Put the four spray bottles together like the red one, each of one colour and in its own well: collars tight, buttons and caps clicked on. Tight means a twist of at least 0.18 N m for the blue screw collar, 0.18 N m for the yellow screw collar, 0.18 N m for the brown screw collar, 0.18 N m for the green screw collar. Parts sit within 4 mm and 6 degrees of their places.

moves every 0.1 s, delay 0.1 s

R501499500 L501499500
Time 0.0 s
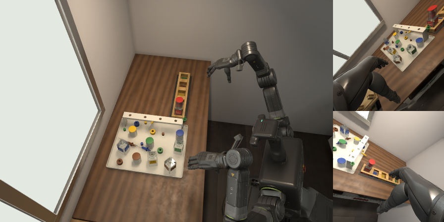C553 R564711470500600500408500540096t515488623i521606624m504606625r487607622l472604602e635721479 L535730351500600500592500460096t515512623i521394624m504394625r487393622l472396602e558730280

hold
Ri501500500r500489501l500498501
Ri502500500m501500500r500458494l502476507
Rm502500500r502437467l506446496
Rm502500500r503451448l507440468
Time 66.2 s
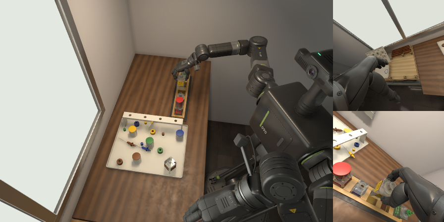C553 R517748504500600500401500514045t515516624i523576625m506576625r490542556l478541551e619691507 L521650285500600500596500529096t515512623i521394624m504394625r487393622l472396602e586657257

R504529504
R502520501
R500509499
R500503499
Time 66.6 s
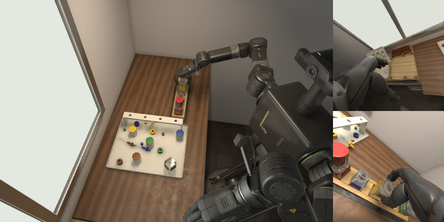C553 R518759506500600500401500515044t515516624i523576625m506576625r490542556l478541551e618691507 L520650285500600500596500529096t515512623i521394624m504394625r487393622l472396602e586657256

hold
hold
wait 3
R498498498
hold
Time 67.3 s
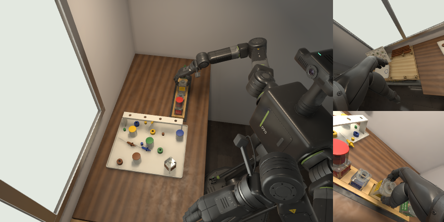C553 R519759506500600500401500515044t515516624i523576625m506576625r490542556l478541551e618691507 L520650285500600500596500529096t515512623i521394624m504394625r487393622l472396602e586657257

R499499498
hold
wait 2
R500500499
R499502499499501499500
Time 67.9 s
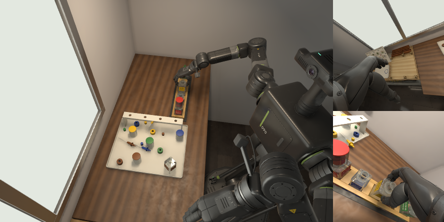C553 R518759506500600500401500515044t515516624i523576625m506576625r490542556l478541551e618691507 L520650285500600500596500529096t515512623i521394624m504394625r487393622l472396602e586657257

R499504500
R499504500
R500504499e501506499
R500504498e501506499
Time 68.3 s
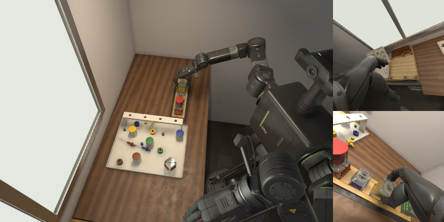C553 R518761506501600499401501516044t515516624i523576625m506576625r490542556l478541551e617692507 L520650285500600500596500529096t515512623i521394624m504394625r487393622l472396602e586657257

R500505499e500502500
R500505499
R500505499
R500504499t503521496m499490498r499501500l500501500
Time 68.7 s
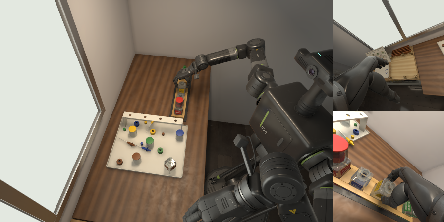C553 R518764506501600499401501516044t515516624i523576625m506576625r490542556l478541551e616692507 L520650285500600500596500529096t515512623i521394624m504394625r487393622l472396602e586657257

R500504499
R500504499
R500505499
R500505499
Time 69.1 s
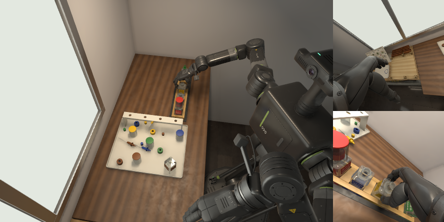C553 R518766506501600499401501516044t516516624i523576625m505576625r490543556l478542551e616693507 L520650285500600500596500529096t515512623i521394624m504394625r487393622l472396602e586657257

R500505499
R500504498
R500504498
R500503499
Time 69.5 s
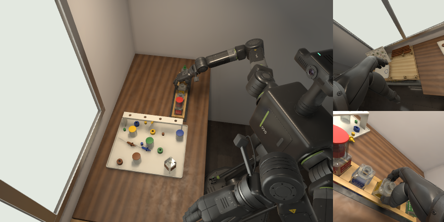C553 R518769506501600499401501516044t516516624i523576625m505576625r490543556l478542551e615693507 L520650285500600500596500529096t515512623i521394624m504394625r487393622l472396602e586657257

R500498499
Rt501521496
hold
hold
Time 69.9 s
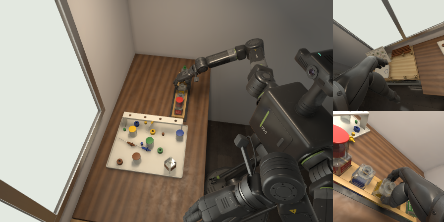C553 R518769506501600499401501516044t516516624i523576625m505576625r490543556l478542551e615693507 L520650285500600500596500529096t515512623i521394624m504394625r487393622l472396602e586657257

hold
hold
Rt500516498i500492499m500493499
R500499499500499500500t500505500i500497500m500498500
Rt500499500i500501500m500501500
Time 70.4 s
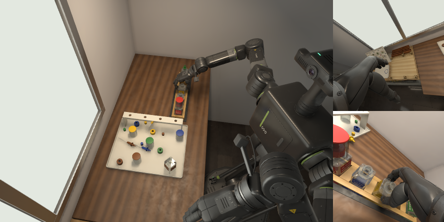C553 R518768506501600499401501515046t516516625i524576625m505576626r490543556l478542551e615693507 L520650285500600500596500529096t515512623i521394624m504394625r487393622l472396602e586657257

R500499499500500500500t500499500i500501500
R500499499500501500500t500499500i500502500m500502500
Rt500498500i500502500m500502500
Rt500495500i500505500m500505500r500499501l500499501
R499498498t500498500i500503500m500503500r500500503l500500502
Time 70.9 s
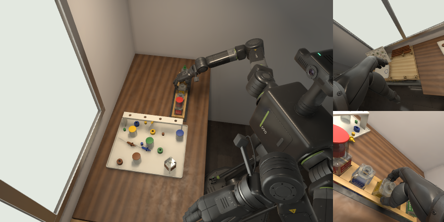C553 R518768506501600499401501516051t516513625i524579625m505579626r490543556l478542551e615693507 L520650285500600500596500529096t515512623i521394624m504394625r487393622l472396602e586657257

R499492497t500495500i500506500m500506500r500500504l501498505
R499484495m501505500r500499503l500499503
R499473490500498500500r500499503l501498505
R497463483500497500500t499499500r500497504l501499504e505494500
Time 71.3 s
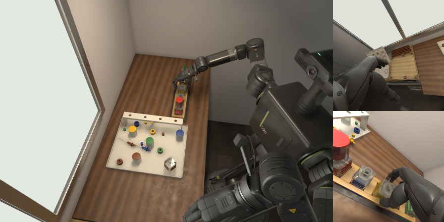C553 R518764505501600499401501516063t516508625i524585626m506586626r490542561l478540555e616691507 L520650285500600500596500529096t515512623i521394624m504394625r487393622l472396602e586657257

R494460472501495500500r500499504e500498500
R492463463500493500500r500499503
R489470456500492500500r500500502
R487478451500491499500
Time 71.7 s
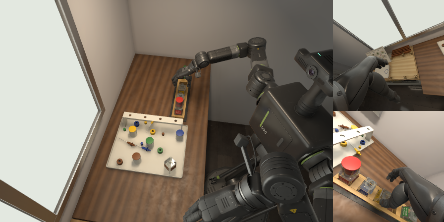C553 R515749493500600499400500507064t515507625i524586625m506586625r490540565l479539559e615690508 L521649285500600500596500529096t515512623i521394624m504394625r487393622l472396602e586657257

R484483448500490500500e472497505
R483488447500489500500e466497504
R482492448500490500500e461496503
R481494448500490500500e456493501
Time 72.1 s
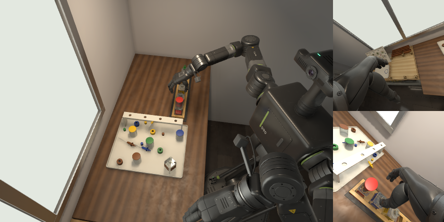C553 R509743471500600500400500493064t515507625i524586625m506586625r490540566l479539559e601688509 L520649285500600500596500529096t515512623i521394624m504394625r487393622l472396602e586657257

R481499447500490500500e452493498
R481499446500490500500e450491495
R484500446499490500500
R487501446500490501500
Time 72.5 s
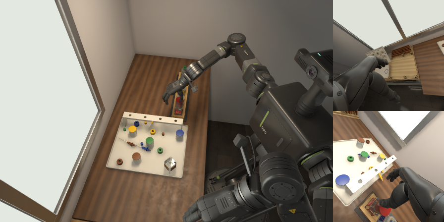C553 R501742450501600500402501479064t515507625i524586625m506586625r490540566l479539559e580684507 L520650285500600500596500529096t515512623i521394624m504394625r487393622l472396602e586657257

R491503445500491501500
R494503444500491500500
R497503444499491500500
R499503445499490500500
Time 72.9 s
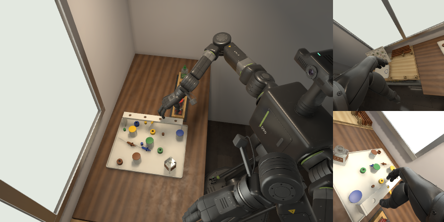C553 R498744427501600501406501466064t515507625i524586625m506586625r490540566l479539559e559681499 L520650284500600500596500529096t515512623i521394624m504394625r487393622l472396602e586657257

R501504445500490501500e456494472
R503505445500490501500e457493467
R503506446500491500500
R503508445500491500500
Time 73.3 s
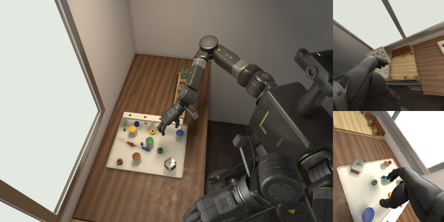C553 R498746404500600500412500453064t515507625i524586625m506586625r490540566l479539559e542678486 L520650284501600500596500529096t515512623i521394624m504394625r487393622l472396602e586657257

R503510446500490500500
R502512448499490501500e469503460
R501513456499492501500
R500515464499494500500
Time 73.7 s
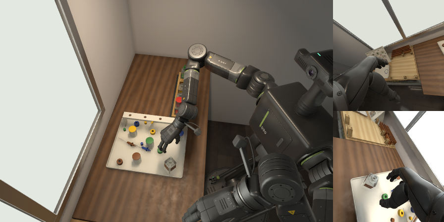C553 R498751382500600500419500441064t515507625i524586625m506586625r490540566l479539559e528680469 L520650284501600500596500529096t515512623i521394624m504394625r487393622l472396602e586657257

R500513477500496500500
R500509488500497501500
R501504496
hold
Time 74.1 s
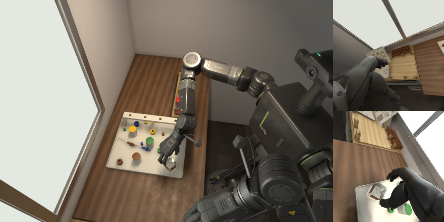C553 R498757373500600501423501437064t515507625i524586625m506586625r490540566l479539559e525683463 L520650284501600500596500529096t515512623i521394624m504394625r487393622l472396602e586657256

hold
hold
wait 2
R501499501
R502499502
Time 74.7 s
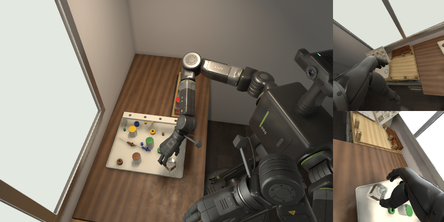C553 R498757373500600500423500437064t515507625i524586625m506586625r490540566l479539559e525683463 L520650284501600500596500529096t515512623i521394624m504394625r487393622l472396602e586657256

hold
hold
hold
R501503500
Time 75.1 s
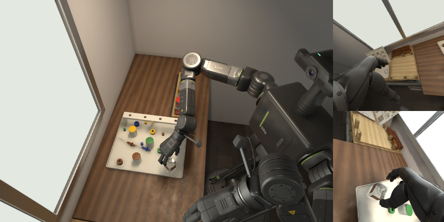C553 R498757373500600500423500437064t515507625i524586625m506586625r490540566l479539559e525683464 L520650284501600500596500529096t515512623i521394624m504394625r487393622l472396602e586657257

R501508500
R501515501
R501520501
R501521501
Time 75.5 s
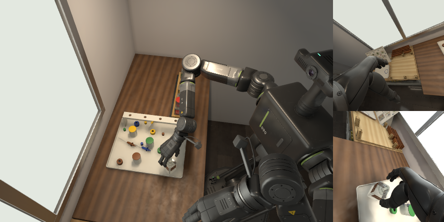C553 R498763373500600501423500437064t515507625i524586625m506586625r490540566l479539559e525686463 L520650284500600500596500529096t515512623i521394624m504394625r487393622l472396602e586657257

R501519500i500498500m500497500
R501513500t500503500i500495500m500495500e499506497
R501508500m500495500e499502498
Rt500503500i500495500m500495500
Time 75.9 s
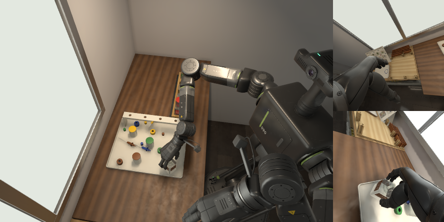C553 R498769373500600500423500437058t515509625i524582625m506582626r490540566l479539559e525689462 L520650284501600500596500529096t515512623i521394624m504394625r487393622l472396602e586657257

R501501501500499500500t500503500i500495500m500495500
Rt500503500i500495500m500495500
R501499501500501500500t500503500i500495500m500495500
Rt500504500i500495500m500495500
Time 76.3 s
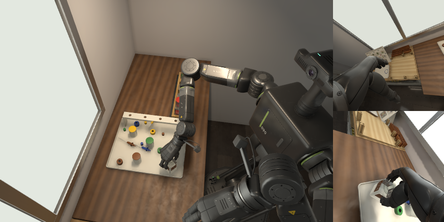C553 R498769373500600500423500436049t515512625i524576626m506576626r490540566l479539559e525690462 L520650284500600500596500529096t515512623i521394624m504394625r487393622l472396602e586657257

Rt500499500i500495500m500494500
Rt500504499i500498499m500498499
Rt501513498i500496499m500496498r500501498l500500498
R501498500t501522497i499494499m500494498r500500497
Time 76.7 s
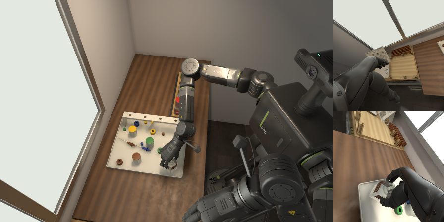C553 R498769373500600500423500437046t515513624i524574625m506574625r490540565l479539559e525690462 L520650284501600500596500529096t515512623i521394624m504394625r487393622l472396602e586657257

R500494501t501522497i499491499m500491498r500500497l501500497
R500487504t501522497i499488498m499489497r500500497
R499477511500501500500m499488497r500500497l501501498
R499469518500503500500r500500497l501501498
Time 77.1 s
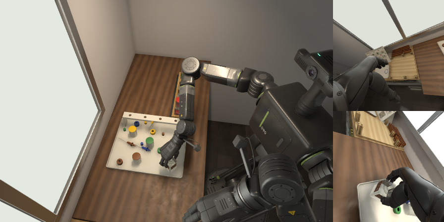C553 R498765375500600500422500437045t515514624i524574626m506574626r490540561l479539556e526687464 L520650284501600500596500529096t515512623i521394624m504394625r487393622l472396602e586657257

R498465528500505500500r500500497l500500498
R498464536500505500500t502522496l500500498e520479533
R497467542500506500500r500501497l500500498e525482536
R497471546500507500500e530486538 Le500501500
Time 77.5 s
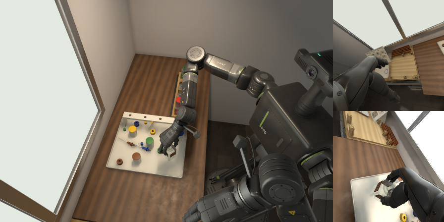C553 R497750389500600500418500443044t515514625i524574626m506574626r490540558l479540553e534679477 L520650284500600500596500529096t515512623i521394624m504394625r487393622l472396602e586657256

R499475549500507499500e535491536
R500477550500507499500r500501499l500501499
R500478551500508500500
R501481552501508500500
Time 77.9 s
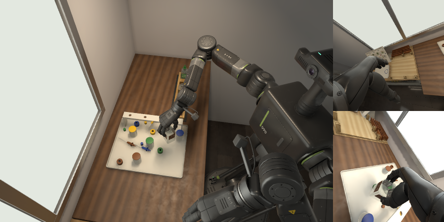C553 R496741410500600500412500452044t515514625i524574626m506574626r490542557l478541551e549677493 L520650284501600500596500529096t515512623i521394624m504394625r487393622l472396602e586657256

R502481551500508500500r499501499l500501499
R503481552500508500500
R504483552500508500500
R505484552501508500500
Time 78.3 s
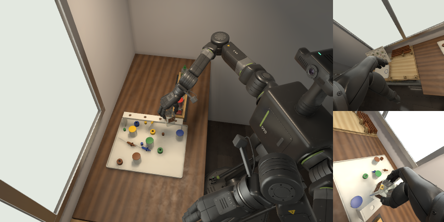C553 R497734431500600499407500463044t515514625i524574626m506574626r490542556l478542551e568680503 L520650284501600500596500529096t515512623i521394624m504394625r487393622l472396602e586657256

R506485552501508500500e541514513
R507486552501508500500e541517510
R508486552500508500500e538517507
R508486552500508500500e536514505
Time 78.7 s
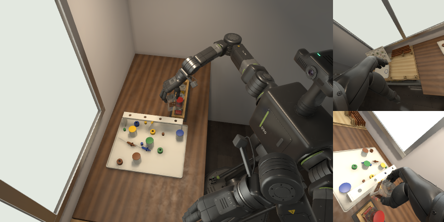C553 R499728454499600500403499474044t515514625i524574626m506574626r489542556l478542551e585687508 L520650285500600500596500529096t515512623i521394624m504394625r487393622l472396602e586657257

R510489551500509499500e533513503
R511490552500509499500e531514501
R512492552501509500500
R513494552501508500500
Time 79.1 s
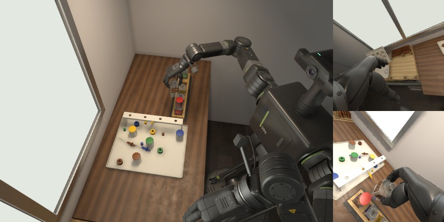C553 R504724476500600499401500486044t515514625i524574626m506574626r489542556l478542551e598692509 L520650285500600500596500529096t515512623i521394624m504394625r487393622l472396602e586657257

R515497551501508500500
R516499551500509500500e525508497
R517503549500509500500e522510496
R517508549500508499500e520509496
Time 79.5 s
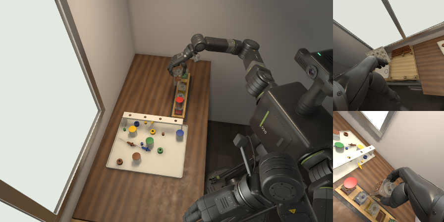C553 R510725498500600499400500499044t515514625i524574626m506574626r489542556l478542551e609696508 L520650285500600500596500529096t515512623i521394624m504394625r487393622l472396602e586657257

R517514547501508500500e519508495
R517520544501508500500e518507495
R516528539501507500500e518509494
R515536533501505500500e513509495
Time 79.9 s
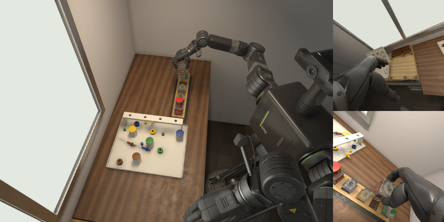C553 R517733516500600500400500509044t515514625i524574626m506574626r489542556l478542551e617699506 L521650285500600500596500529096t515512623i521394624m504394625r487393622l472396602e586657257

R512541526501504500500e510510495
R509543518500504500500e507512495
R505541511
R503537506
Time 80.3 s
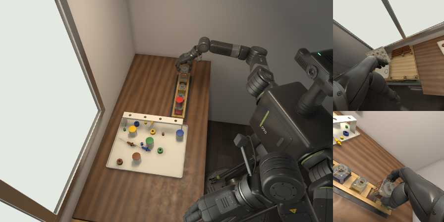C553 R521751525500600499401500514044t515514625i524574626m506573626r489542556l478542551e620704504 L521649285500600500596500529096t515512623i521394624m504394625r487393622l472396602e586657257

R501525502
R500515499
R500506499
R500501499
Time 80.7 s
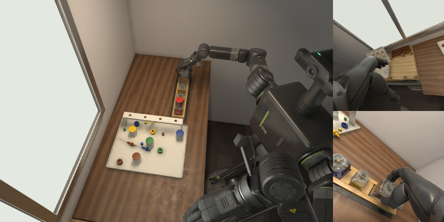C553 R521759526500600500401500514044t515514625i524574626m506573626r489542556l478542551e620705503 L521650285500600500596500529096t515512623i521394624m504394625r487393622l472396602e586657257

hold
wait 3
R499498497
hold
hold
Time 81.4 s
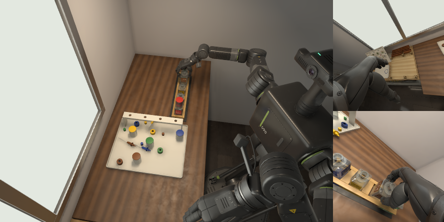C553 R521759526500600500401500514044t515514625i524574626m506573626r489542556l478542551e620705503 L521650285500600500596500529096t515512623i521394624m504394625r487393622l472396602e586657257

hold
R499500499
R498501499
R497502500
R497503500
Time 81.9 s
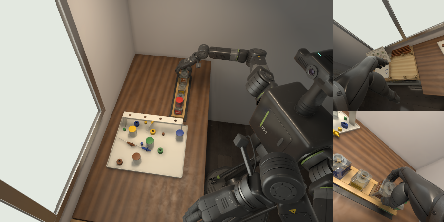C553 R521760526500600500401500514044t515514625i524574626m506573626r489542556l478542551e619705503 L521650285500600500596500529096t515512623i521394624m504394625r487393622l472396602e586657257

R498503499
R499503499
R500504499
R500504499
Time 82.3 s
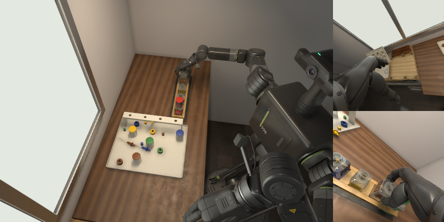C553 R520762526500600500401500514044t515514625i524574626m506573626r489542556l478542551e619705503 L520650285500600500596500529096t515512623i521394624m504394625r487393622l472396602e586657257

R500504499
R500504499e499504499
R500504499e499504499
R500504499e499504499
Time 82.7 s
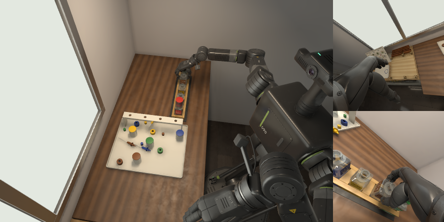C553 R520764526500600500401500514044t515514625i524574626m506574626r489542556l478542551e619707503 L521650285500600500596500529096t515512623i521394624m504394625r487393622l472396602e586657257

R500504499
R500504499
R499504499
R499504499
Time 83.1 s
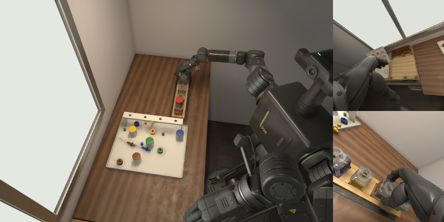C553 R520766526500600500401500514044t515514625i524574626m506573626r489542556l478542551e618707503 L521650285500600500596500529096t515512623i521394624m504394625r487393622l472396602e586657257

R499504498
R500504499
R500504499
R500503499
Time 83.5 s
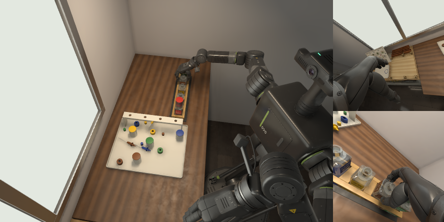C553 R520769526500600500401500514044t515514625i524574626m506573626r489542556l478542551e618708503 L520650285500600500596500529096t515512623i521394624m504394625r487393622l472396602e586657257

R500499499
hold
hold
hold
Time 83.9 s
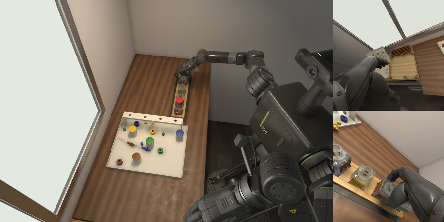C553 R520769526500600500401500514044t515514624i524573625m506573626r489542556l478542551e618708503 L521650285500600500596500529096t515512623i521394624m504394625r487393622l472396602e586657257

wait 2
Rt501521497i498489498m500490497r500501500
Rt500510499i499495499m500495499
Rt500499500i501500500m499500500r500499500
Ri501501500m500501500r500499500
Rt500499500i500502500m500502500
Rt500499500i500502500m500502500
Rt500497500i500503500m500503500
Rt500495500i500508500m500508500r500498502l500500503
R500498499t500497500r500499506l500499503
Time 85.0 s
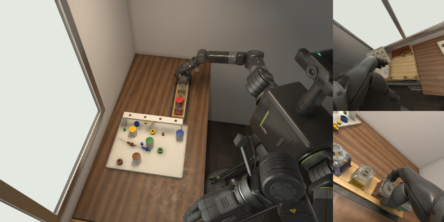C553 R520769526500600500401500514053t515510625i524578626m506578626r490542556l478542551e618708503 L521650285500600500596500529096t515512623i521394624m504394625r487393622l472396602e586657257

R500495499500498500500t500501500r500499505l501498506
R500490499500494500500l501499503
R499483499500488500500r500500502
R499477499500483500500r500500502l500500502
